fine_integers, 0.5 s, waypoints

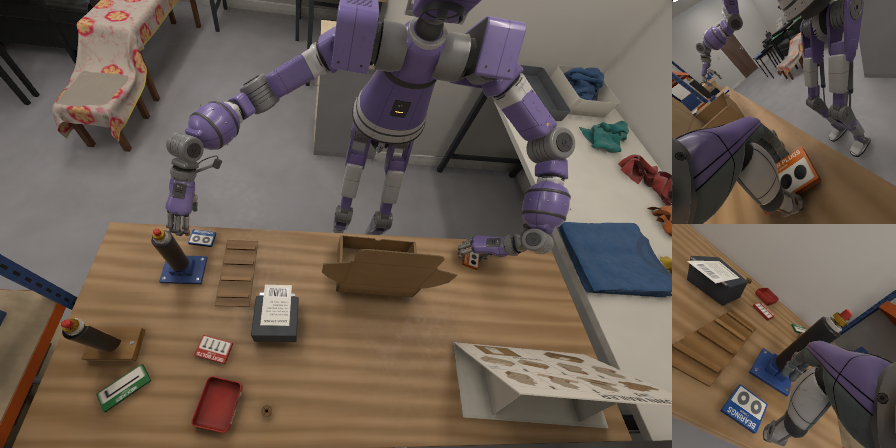R 453 -594 110, 2 -10 -99, 100 1 2, 71, tips 15 4 124, 21 90 126, 4 90 125, -13 91 122. L 381 337 14, 0 0 -100, 24 97 0, 52, tips 15 -9 125, 21 -77 125, 4 -77 125, -13 -76 122. Base. Camera 922 -210 937, -54 5 -84, -9 99 12
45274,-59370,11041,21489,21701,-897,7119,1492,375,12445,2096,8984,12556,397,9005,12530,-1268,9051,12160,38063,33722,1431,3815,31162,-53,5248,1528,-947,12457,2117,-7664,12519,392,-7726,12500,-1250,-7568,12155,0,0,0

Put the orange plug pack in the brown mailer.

45329,-59324,11097,21485,21700,-897,7123,1498,384,12448,2093,9002,12555,400,9022,12531,-1266,9068,12160,37977,33605,1032,3857,31176,-190,3244,1526,-2440,12358,2032,-6779,12444,393,-7127,12461,-1254,-7321,12163,2,-16,-3
